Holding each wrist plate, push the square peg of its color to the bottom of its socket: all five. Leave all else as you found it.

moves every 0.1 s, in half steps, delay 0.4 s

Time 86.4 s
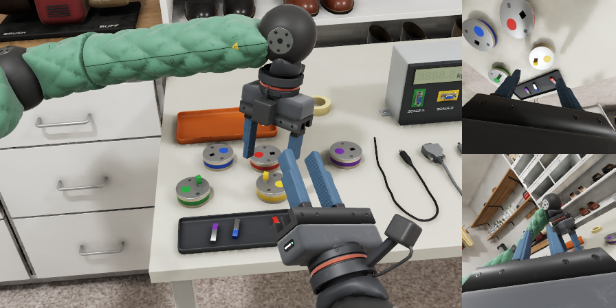C536 R514589371478463590584539537030e510614196 L506626415487598485581502441068e392597448

L471510462512466492488
L470510465510470494500
L473508468509476495500
L477506473506484498500
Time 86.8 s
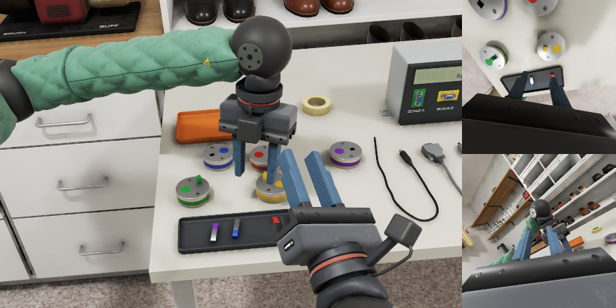C536 R514589371478463590584539537030e510614196 L500628408494600492593503465044e387603448

L482504479503490497500
L491500489502494499500
L496498495500498500497
hold
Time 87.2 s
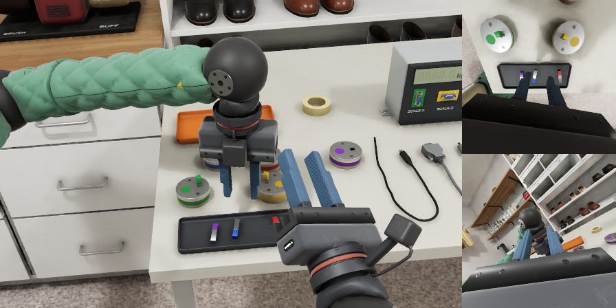C536 R514589371478463590584539537030e510614196 L494630400500600499599500485032e383608447

hold
hold
hold
hold
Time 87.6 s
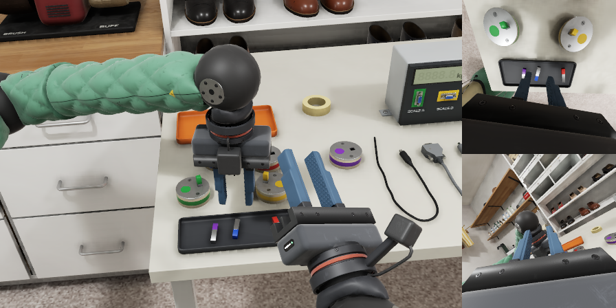C536 R514589371478463590584539537030e510614196 L493631399500600500599500488029e381609447

L497510500500500500485
L497526500
L497536500
L497538497
L497534497
L499524498500500500500
